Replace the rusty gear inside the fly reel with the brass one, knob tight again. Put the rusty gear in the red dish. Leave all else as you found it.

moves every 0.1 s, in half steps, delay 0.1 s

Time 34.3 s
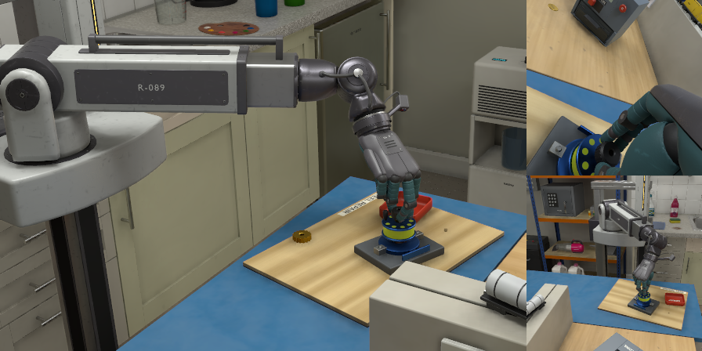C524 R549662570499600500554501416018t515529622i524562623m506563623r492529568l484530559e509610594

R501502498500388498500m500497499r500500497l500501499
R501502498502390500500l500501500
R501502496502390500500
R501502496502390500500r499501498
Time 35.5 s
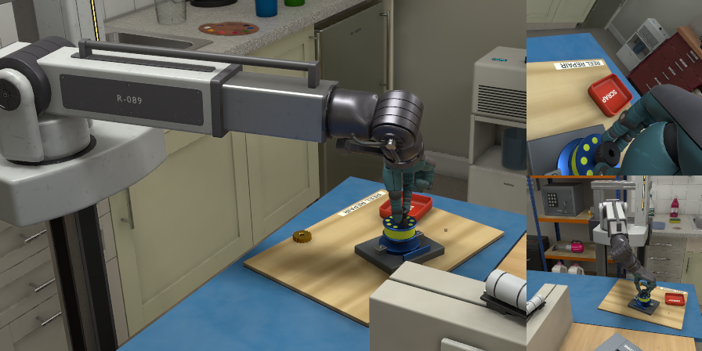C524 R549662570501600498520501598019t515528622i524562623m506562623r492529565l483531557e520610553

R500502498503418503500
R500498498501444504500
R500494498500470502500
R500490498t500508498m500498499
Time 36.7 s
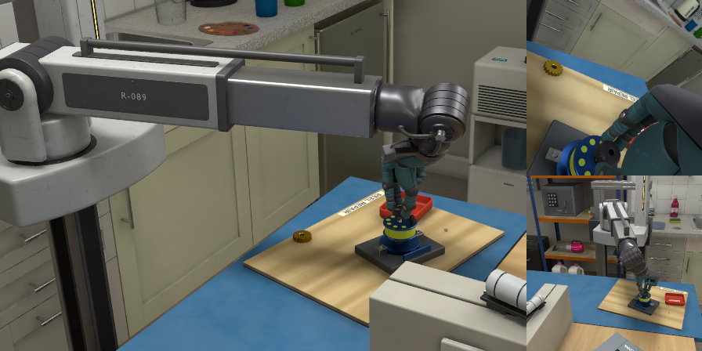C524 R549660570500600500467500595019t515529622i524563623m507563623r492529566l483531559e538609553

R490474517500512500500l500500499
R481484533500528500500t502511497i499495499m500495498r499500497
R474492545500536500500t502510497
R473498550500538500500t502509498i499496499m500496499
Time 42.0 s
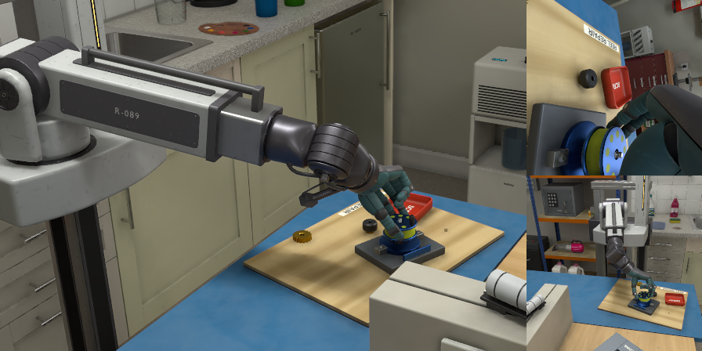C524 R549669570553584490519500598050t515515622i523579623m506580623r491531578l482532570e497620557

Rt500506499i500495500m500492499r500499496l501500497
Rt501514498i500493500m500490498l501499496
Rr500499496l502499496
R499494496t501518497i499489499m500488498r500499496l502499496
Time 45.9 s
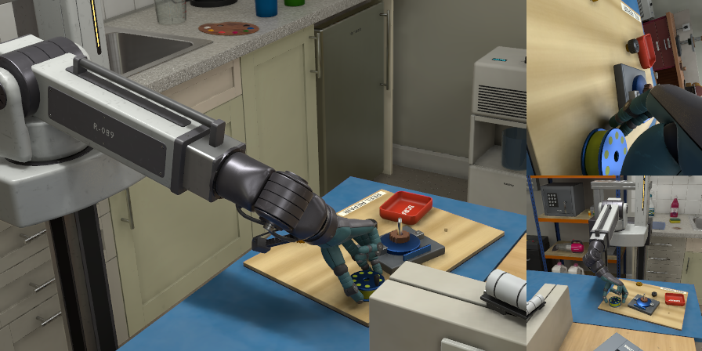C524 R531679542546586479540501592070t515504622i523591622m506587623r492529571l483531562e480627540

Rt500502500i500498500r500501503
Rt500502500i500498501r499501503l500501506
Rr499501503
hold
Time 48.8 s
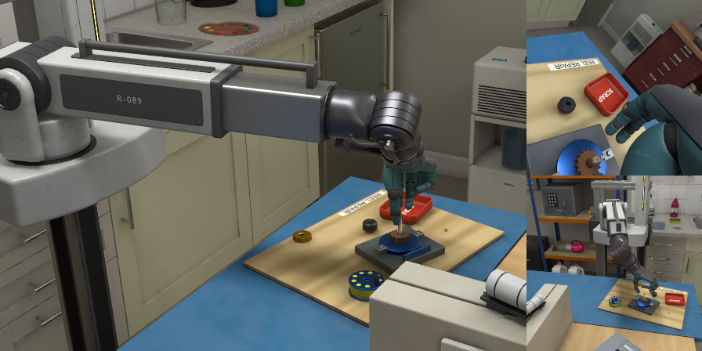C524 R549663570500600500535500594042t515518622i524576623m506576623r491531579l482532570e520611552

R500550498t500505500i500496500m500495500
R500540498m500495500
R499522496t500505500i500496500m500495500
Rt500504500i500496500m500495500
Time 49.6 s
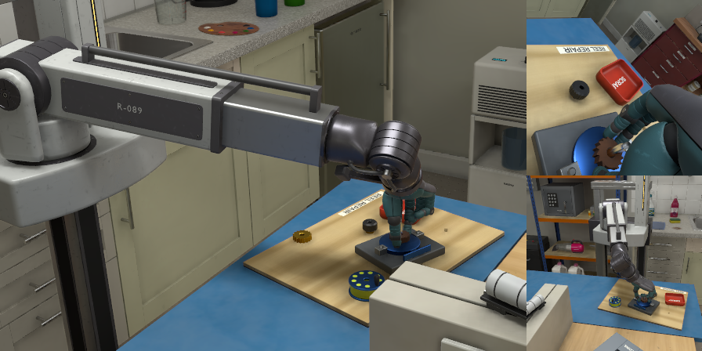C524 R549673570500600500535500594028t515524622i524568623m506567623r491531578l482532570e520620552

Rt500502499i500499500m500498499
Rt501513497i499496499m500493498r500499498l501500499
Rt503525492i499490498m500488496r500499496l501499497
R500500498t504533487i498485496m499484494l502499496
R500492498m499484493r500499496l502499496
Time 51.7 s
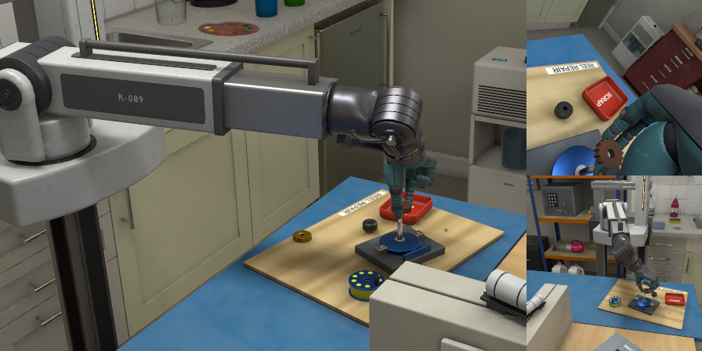C524 R550661574500600499533501594024t515527622i524565623m506566623r492529565l483531556e520609554

R524508591502482500500t501519494i498491498m499488496
R525508597500482500500t501517495i498492498m499489496
R525508595500482500500t501518494
R523506587502484500500t502520494i499491498m500488496
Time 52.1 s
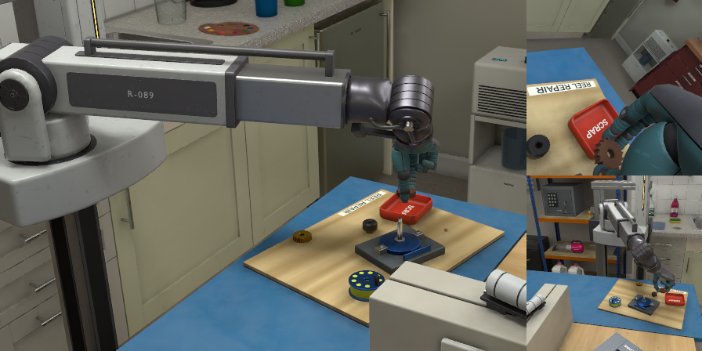C524 R556663593500600499521501598025t515526622i523565623m506566623r492529564l483531556e528610569

R518504568502486500500t502521493i499490498m500488495
R512502542502492500500
R507502519502496500500
R501500506
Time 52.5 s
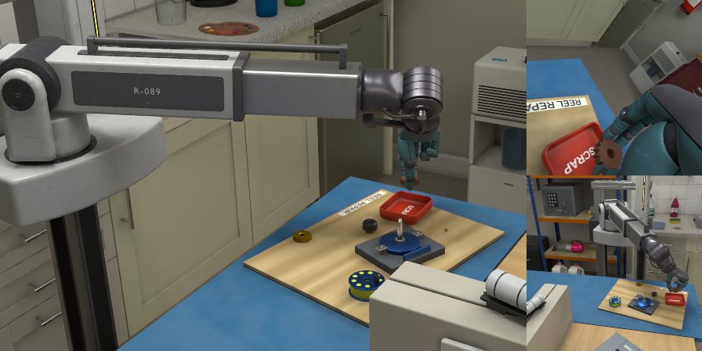C524 R559664606500600500513500599024t515526622i524565623m506566623r492529564l483531556e534611581

hold
hold
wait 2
R499516496
R497536497
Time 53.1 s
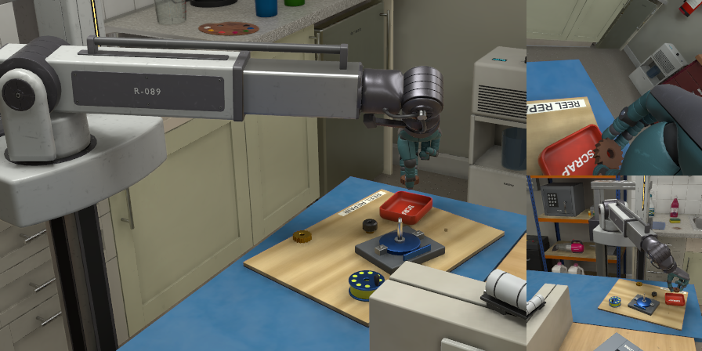C524 R559664607500600500513500599024t515526622i524565623m506566623r492529564l483531556e534612582

R497556497
R497564497500498500500
R497554497
R500534498t501515495i499493498m500491497
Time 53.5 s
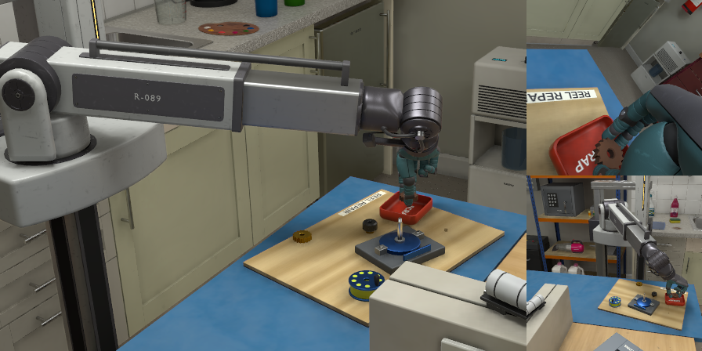C524 R559674607500600500512500599024t515526622i524565623m506566623r492529564l483531556e534621582

R500516498t500505499i500498500m500497499r500500499
Rt500499500i500501500m500501500r500500501
Rr499500500
Rt500499500i500501500m500501500r500500499
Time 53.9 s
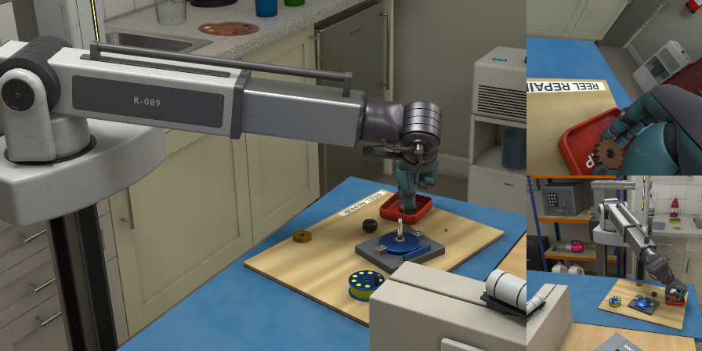C524 R558679607500600500512500599026t515525622i524566623m506566623r493529564l483531556e534624582

Ri500501500m500502500r500500499
Rt500497500i500503500m500504500
Rt500495500i500504500m500506500
Rt500494500m500506500
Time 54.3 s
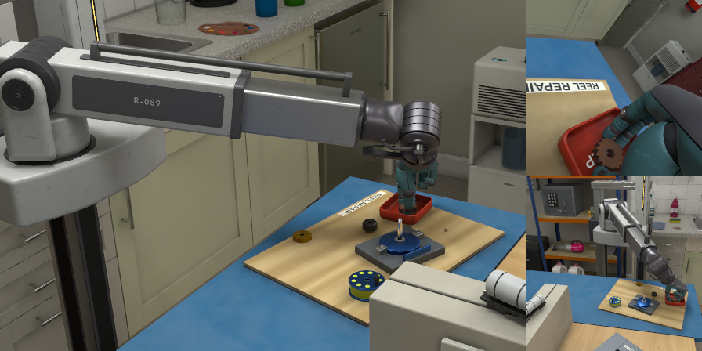C524 R558679607500600500512500599029t516524622i524568623m506568623r492529565l483531557e534624582

R500490498m500506501
R499474496t500494501
R486452491t500499501i500501500m500501501r500500503l500500503
R466436486500496500500t500501500i499503500m500501500r499501507l499500505
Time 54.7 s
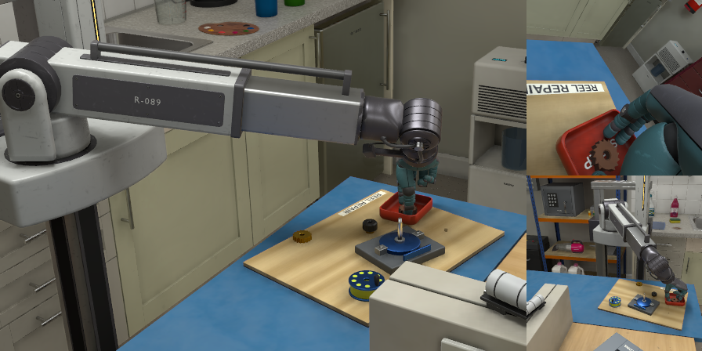C524 R558677607500600500512500599039t515519622i524571623m506574623r492529565l483531557e534622582

R439450476500492500500t500501500i499505500m500502500r499501505l499501510
R413478465500488502500l500500506
R400498460500486502500r500501503l500501504
R396502459500486502500r500501503l500501502
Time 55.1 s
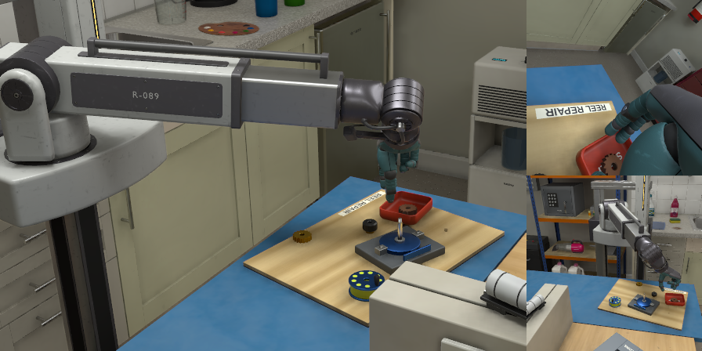C524 R547667602500600500507500600042t515519622i523576623m506576623r492530571l482531564e524614578

R395502457500486502500r500501503l500501502
R396504459500486502500r500501503l500501502
R398504461500486502500r500501503l500501502
R402504462500488502500r500500503l500500504
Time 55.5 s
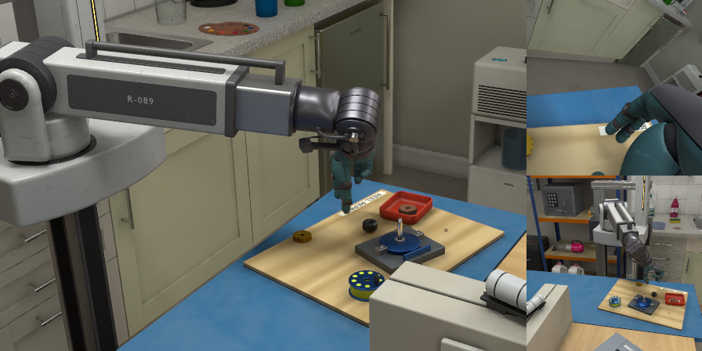C524 R525668594500600500497500600043t515519622i523576623m506577623r492531575l482532566e505615573

R423502469499490502500
R447502478499492502500
R474500488
R490500492
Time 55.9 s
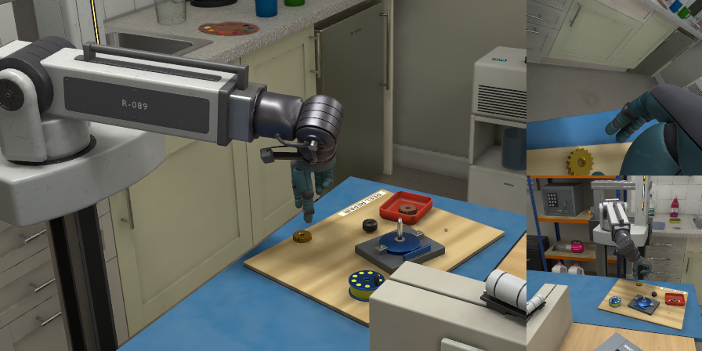C524 R509668589500600500490500599043t515519622i523576623m506577623r492531578l482532570e492615569

R499500496
hold
hold
R501512498
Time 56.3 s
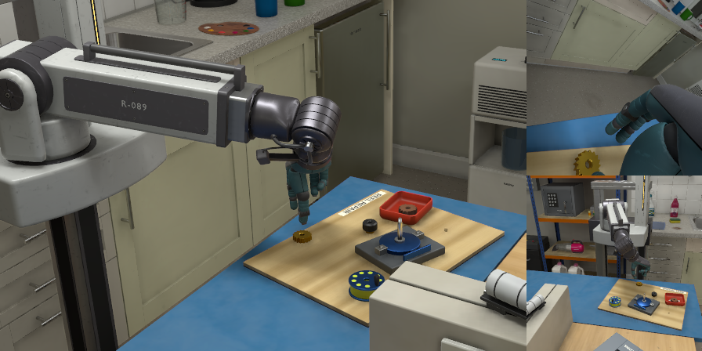C524 R508668588500600500489500599043t515519622i523576623m506577623r492531578l482532570e491615569

R501528498
R501544498
R501554498
R501546498
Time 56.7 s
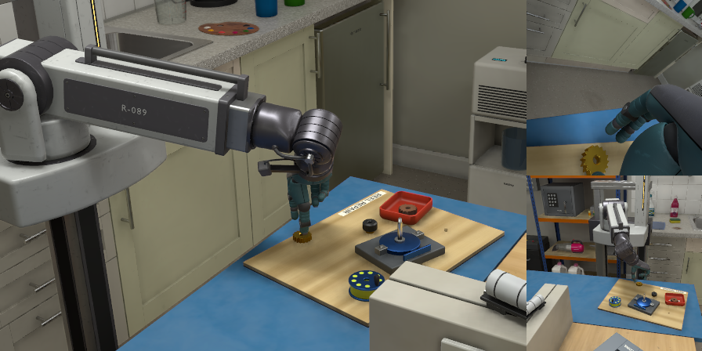C524 R508675588499600500489500599043t515519622i523576623m506577623r492531578l482532570e491619569

R499530496
R499514496
Rt500501500i500497500m500498500
Rt500505500i500493500m500495500
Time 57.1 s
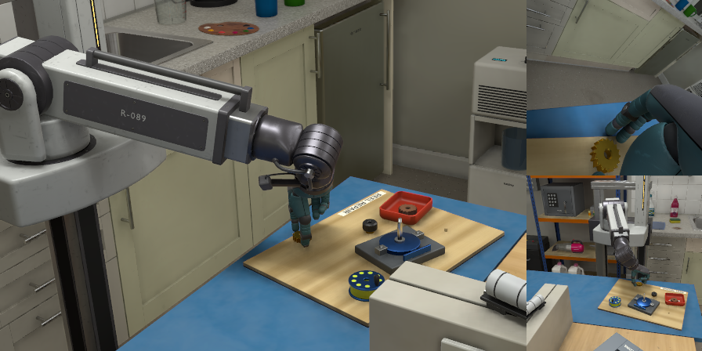C524 R508679588500600500489500599043t515519622i523576623m506577623r492531578l482532570e492624568

R500508498500500500500t500508500i500493500m500491500
Rt500510500i500493500m500490500
Rt501510498i500495499m500495499r500500499l501500500
R501508496t501520495i499490498m500489497r500499496l501499497
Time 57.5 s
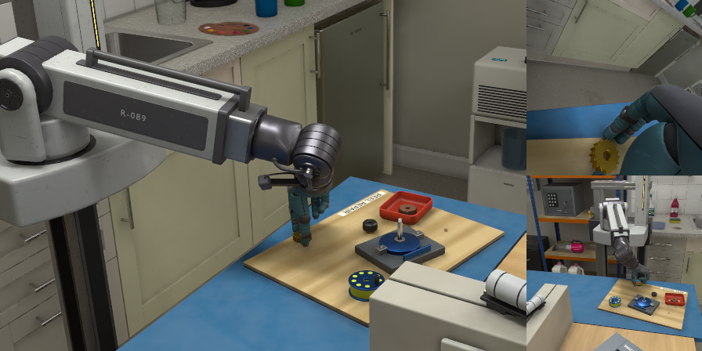C524 R508679588500600500489500599036t515521623i523568623m506575624r492531578l482532570e492624569

Rt503527491i499486497m500484495l502499496
R501502494t502523492r500499496
R499492496i498483496r500499496l502500496
R500478498r500499496l501499496
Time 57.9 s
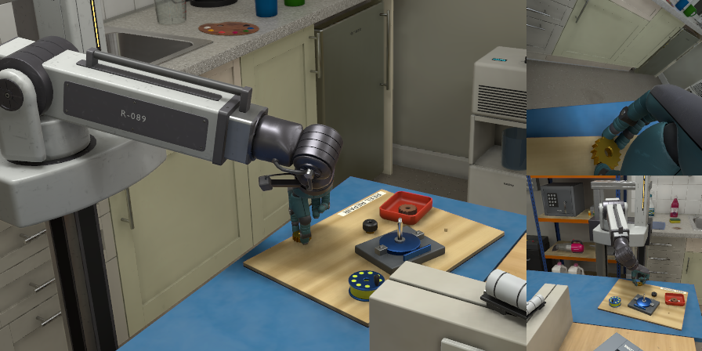C524 R508680588500600500489500599025t515527621i524567623m506567621r492530574l483531566e492624568

R500466498t502515496i498486497m500495499r500499496l501499496
R500474498t503514496i498487497m500496499r500499496l501499496
R500488498t503516495r500499496l501500497
Rt503517495m499495498r500499496l500500497
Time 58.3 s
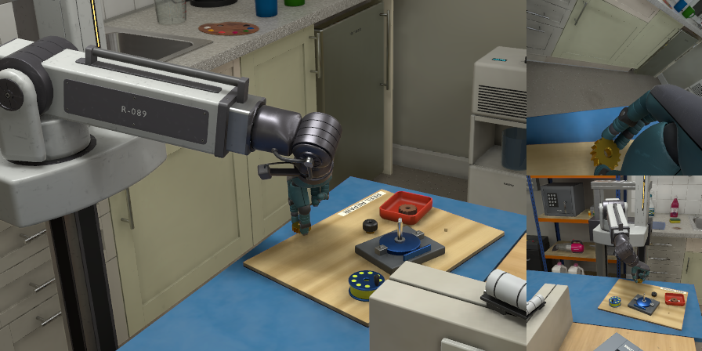C524 R508674588500600500489500599025t515526622i524566623m507567622r492529570l484530561e491620569

Ri498486496r500499496
R501498496t503516495i498487497r500500496l500501498
R507490494m500496499
R514480490
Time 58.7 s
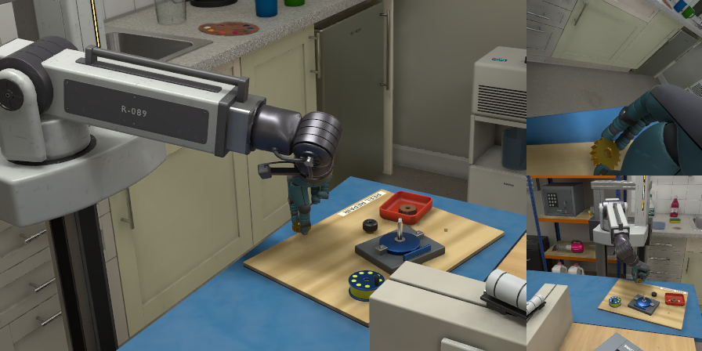C524 R508674588500600500489500599025t515526622i525566623m506566621r492528566l483531557e491620569

R529462485t503517495i497486497r499500497
R546444479
R559442471500504500500
R568450467500512500500t502516495i498487496r500501498
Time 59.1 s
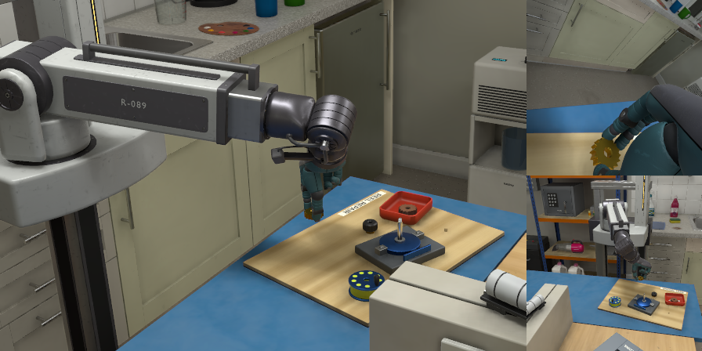C524 R516665585500600500490500599025t515526622i524567623m506566622r492528564l483531557e497614566

R572468466500522500500t502515496i498487497m500497499
R574484466500530500500t502514496
R576496465501534498500t502516495
R578500465501536498500
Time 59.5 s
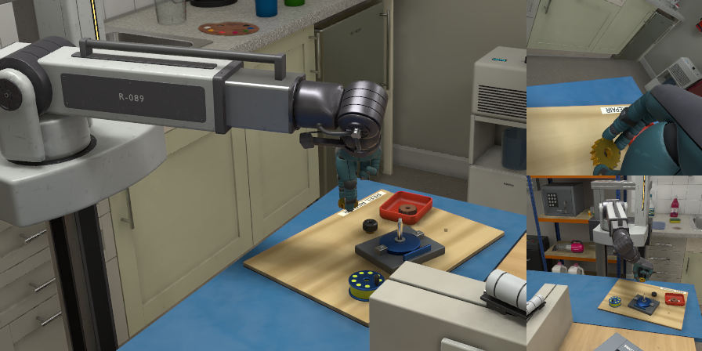C524 R531659578499600500506500600025t515526622i524567623m506566622r492529564l483531557e508608560

R576502465500534498500
R572504466500532498500
R557504472500528498500
R537502481500520498500
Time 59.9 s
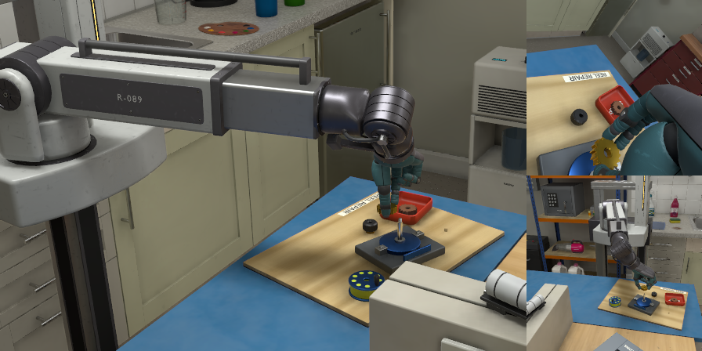C524 R546660572499600500529500596025t515526622i524567623m506566622r492529564l483531557e517608554

R518500489t502515496
hold
hold
hold
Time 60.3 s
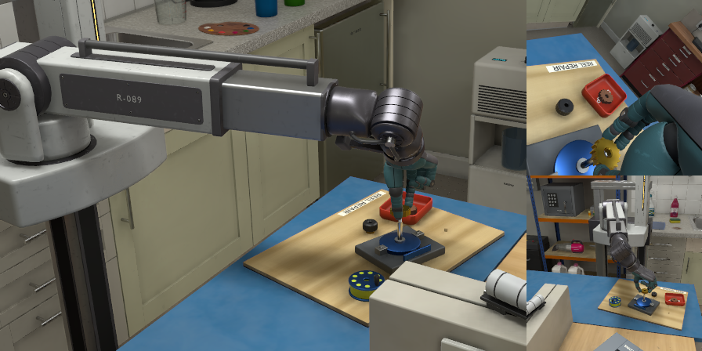C524 R550660570500600500535500594025t515526622i523567623m506566622r492529564l483531557e520609552

R499500496
hold
R499500496
hold
Rt502514496
R499498496
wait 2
R500506498
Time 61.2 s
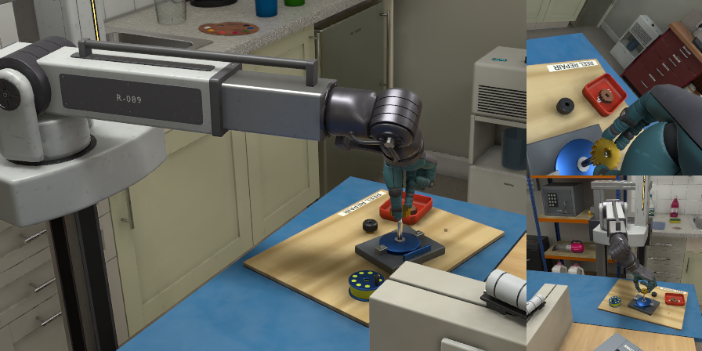C524 R550660570500600500535500594025t515526622i523566623m506566622r492529564l483531557e520609552

R498512500
R498516500
R500518498
R499520496
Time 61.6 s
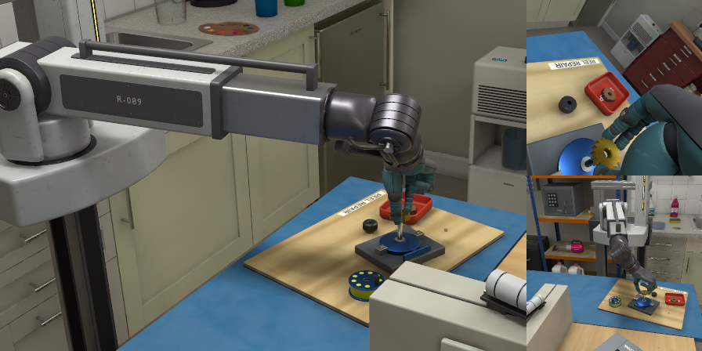C524 R549663570500600500535500594025t515526622i523566623m506566622r492529564l483531557e520610552

R499520496
R500524498
R500530498
R500530498
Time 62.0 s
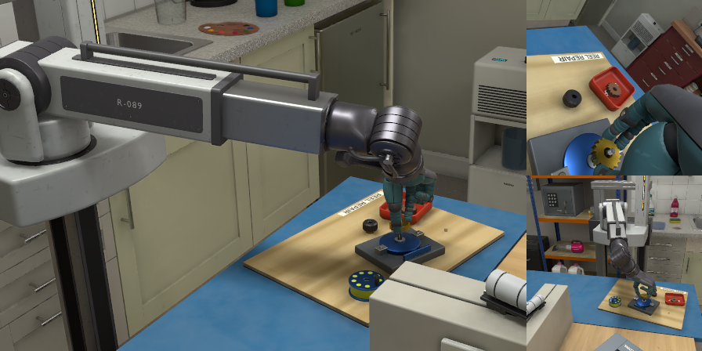C524 R549668570500600500535500594025t515526622i523566623m506566622r492529564l483531557e520614552

R500528498t501512497i499489497m500498499
R500516498t500505499i499495499m500499500r500500499
Rt501500500i500501500m500501500r500499500l499500500
Rt501500500r499500500l499500500
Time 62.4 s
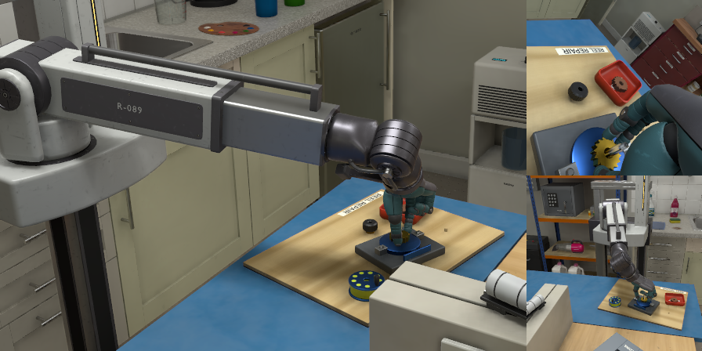C524 R549672570500600500535500594026t515525622i524566623m506566622r492529564l483531557e520619552

R499500496t501500500i500501500m500501500r500501500l501500500
Rt500499500i500501500m500501500r500501500l501500500
Rt500498500i500502500m500503500
Rt500494499i500507499m500507500r500500502l500500502
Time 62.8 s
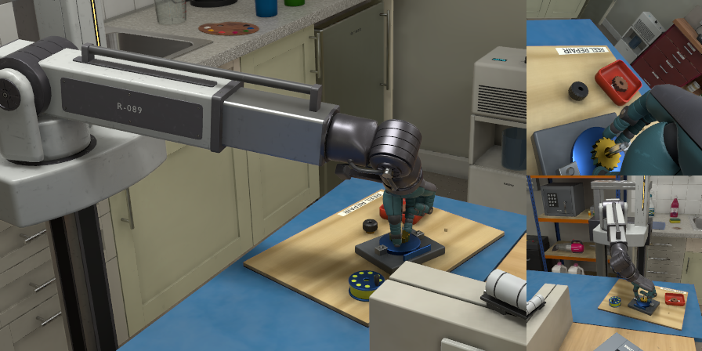C524 R549672570500600500535500594029t515524622i524569623m506568622r492529565l483531556e520619552

Rt500494500i500508500m500507501r499501507l500500508
Rt500497500i500506500l500500506
R500498500i500502500l500501508
Rr500501503
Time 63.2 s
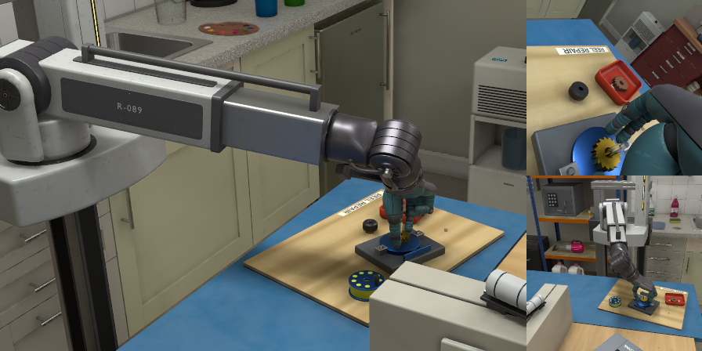C524 R549672570500600500535500594042t515519622i524576623m506575623r492530571l483531562e520619552

Rm500501500r500501503l500501505
Rr500501503l500501502
Rr500501503l500501502
Rt500497500i500503500m500503500r500500502l500501502
R500496498t500494500i500506500m500506500r500500502l500500504
R500490498l500500503
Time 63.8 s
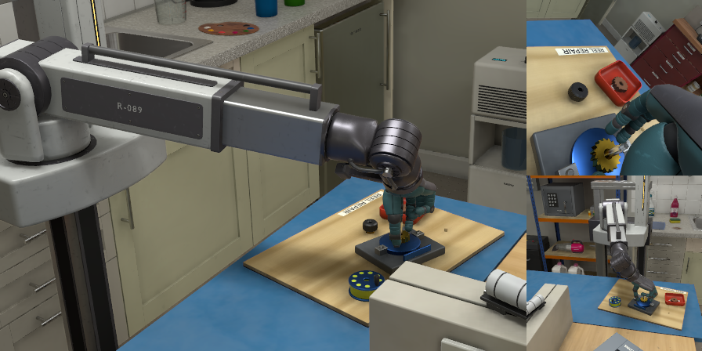C524 R549672570500600500535500594043t515519622i524577623m506577623r492532577l482532568e520619552

R499480496
R497464495
R493444489500502498500
R485442479498502492500t500497500i500503500m500503500
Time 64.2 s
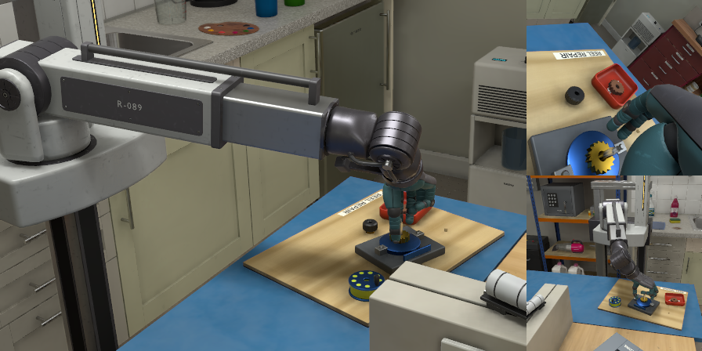C524 R549668570500600500535500594053t515513622i524582623m506582623r492532578l482532570e519615552

R475460463493502481500t500494500i500506500m500506500
R463482449489502472500t500492500i500507500m500508500
R457496440486502466500i500505500
R456502439486502466500
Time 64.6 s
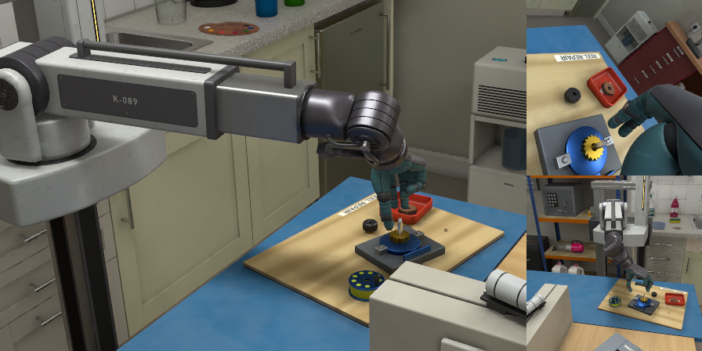C524 R545659563513599495537500593064t515508622i524587623m506587623r492532578l482532570e509608549

R457508440486502466500
R459514440486504466500
R459524440489504470500
R462532443490502476500
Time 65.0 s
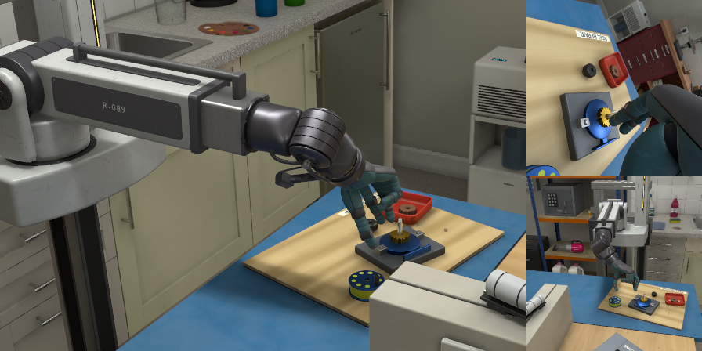C524 R537661551536592485539500592070t515505622i524590623m506590623r492532578l482532570e490611544

R471530456492500483500
R483520473496500491500
R493510487
hold
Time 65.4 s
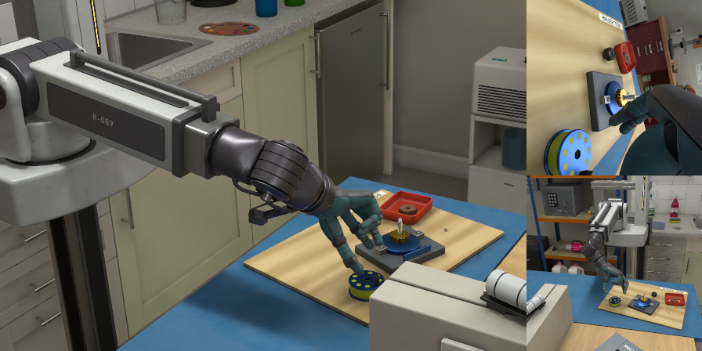C524 R531666542548585480539499592070t515505622i524590623m506590623r492532578l482532570e479618540

hold
R501514498
R501528498
R500540498
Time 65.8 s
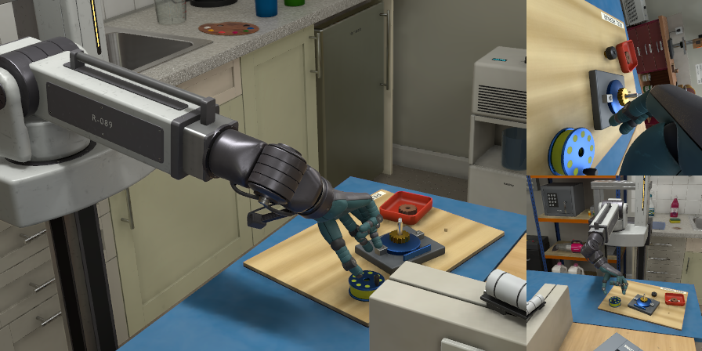C524 R531667541548585480540500592070t515505622i524590623m506590623r492532578l482532570e479619539

R500544498t500501500m500498500
R500540498t500505500i500496500m500495500
R500534498t500508500i500492500m500492500
R500518498t500511500i500490500m500490500
